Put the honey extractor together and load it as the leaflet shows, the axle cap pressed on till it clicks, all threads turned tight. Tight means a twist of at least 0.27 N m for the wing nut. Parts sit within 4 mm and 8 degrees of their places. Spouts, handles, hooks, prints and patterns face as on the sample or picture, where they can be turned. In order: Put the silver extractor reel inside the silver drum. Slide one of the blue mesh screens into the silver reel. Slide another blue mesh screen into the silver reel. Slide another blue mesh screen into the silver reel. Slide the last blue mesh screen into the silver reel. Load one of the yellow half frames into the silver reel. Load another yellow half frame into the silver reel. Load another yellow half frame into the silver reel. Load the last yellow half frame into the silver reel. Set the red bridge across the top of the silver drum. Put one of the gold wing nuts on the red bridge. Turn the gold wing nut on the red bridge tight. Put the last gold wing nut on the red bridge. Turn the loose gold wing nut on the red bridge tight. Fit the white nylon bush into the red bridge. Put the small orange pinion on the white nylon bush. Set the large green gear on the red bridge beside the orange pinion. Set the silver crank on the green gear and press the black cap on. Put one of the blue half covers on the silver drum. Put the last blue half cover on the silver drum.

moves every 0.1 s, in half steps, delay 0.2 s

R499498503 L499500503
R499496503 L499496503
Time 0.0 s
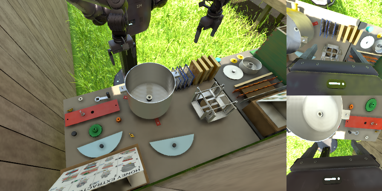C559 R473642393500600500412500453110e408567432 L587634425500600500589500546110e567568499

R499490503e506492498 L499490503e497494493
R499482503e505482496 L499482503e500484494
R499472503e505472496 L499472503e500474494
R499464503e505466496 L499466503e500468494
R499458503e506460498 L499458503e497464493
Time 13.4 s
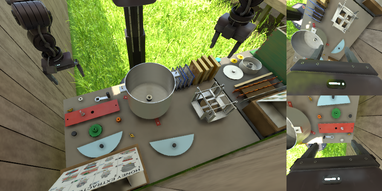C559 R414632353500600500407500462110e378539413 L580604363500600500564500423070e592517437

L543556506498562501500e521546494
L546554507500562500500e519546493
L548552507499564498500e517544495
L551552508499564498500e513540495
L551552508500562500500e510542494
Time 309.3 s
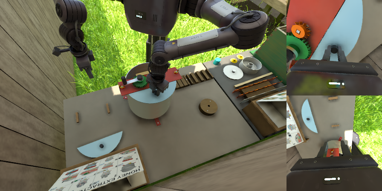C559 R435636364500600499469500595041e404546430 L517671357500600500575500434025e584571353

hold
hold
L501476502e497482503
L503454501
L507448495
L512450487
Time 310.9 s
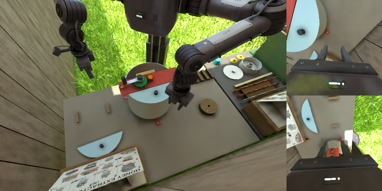C559 R435636364500600500469500595041e404546430 L539656327500600501575501434043e601565361

L511502489
hold
L499498503
hold
hold
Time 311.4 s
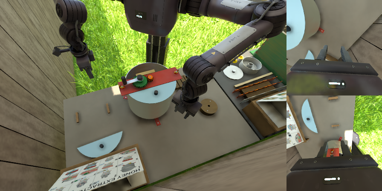C559 R435636364500600500469500595041e404546430 L544658320500600500575500433043e602567361

B500497505
B499493515
B498487526
B498482535
B498478544
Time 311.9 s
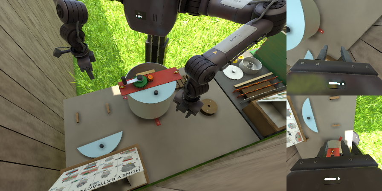C559 R437636362500600500466500594041e404546428 L547658321500600500577500436043e602567364

B498474553
B498470560
B498467566
B497465571
B497463574
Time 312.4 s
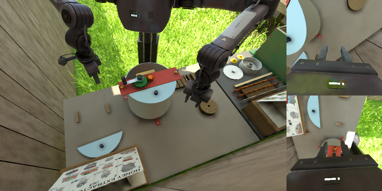C559 R445635354500600499448500586041e400546413 L561658336500600500588500452043e607567386

B498462576
B498462577
B498462576
B498463574
B498465571
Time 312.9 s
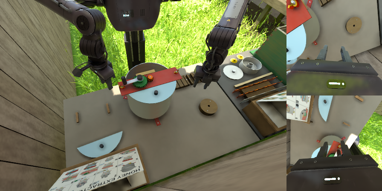C559 R458635346500600499428500569041e399546389 L575658358500600500597500477043e605567422

B497468566
B497471559
B498474552
B498478544
B498483534
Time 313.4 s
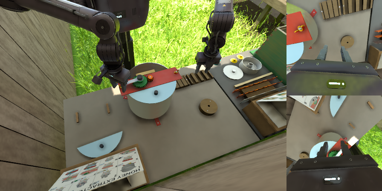C559 R473636341500600499412500548041e405546367 L582658384500600500600500503043e595567454

B499488524
B500493515
hold
hold
hold
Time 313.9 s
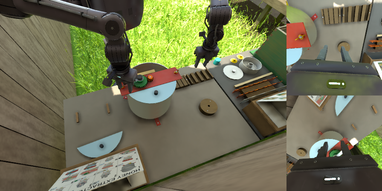C559 R480636340500600499407500537041e409546358 L583658396500600500599500516043e587567467

hold
hold
hold
R486512491502512499500
R475528480502526499500
